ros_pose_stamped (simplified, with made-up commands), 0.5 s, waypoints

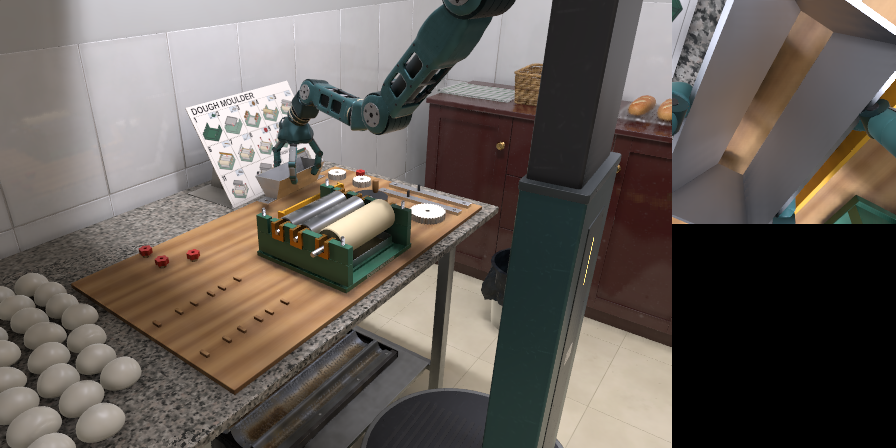R 619 -135 91, 1 0 -100, -100 1 -1, 97, tips 0 -74 152, 42 24 153, -41 24 152. Base. Camera -318 969 644, 53 -72 -44, -81 -58 -1
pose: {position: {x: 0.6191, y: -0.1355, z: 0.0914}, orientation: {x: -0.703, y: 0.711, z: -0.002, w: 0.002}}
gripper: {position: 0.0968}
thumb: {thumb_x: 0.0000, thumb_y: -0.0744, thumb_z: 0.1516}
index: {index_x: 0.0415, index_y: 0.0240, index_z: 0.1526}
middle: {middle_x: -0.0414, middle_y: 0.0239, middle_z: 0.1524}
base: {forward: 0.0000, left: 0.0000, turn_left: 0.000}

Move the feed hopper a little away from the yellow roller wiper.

pose: {position: {x: 0.6170, y: -0.1365, z: 0.0805}, orientation: {x: -0.703, y: 0.711, z: -0.014, w: 0.013}}
gripper: {position: 0.0815}
thumb: {thumb_x: 0.0000, thumb_y: -0.0543, thumb_z: 0.1538}
index: {index_x: 0.0334, index_y: 0.0189, index_z: 0.1516}
middle: {middle_x: -0.0333, middle_y: 0.0198, middle_z: 0.1514}
base: {forward: 0.0001, left: 0.0000, turn_left: 0.000}
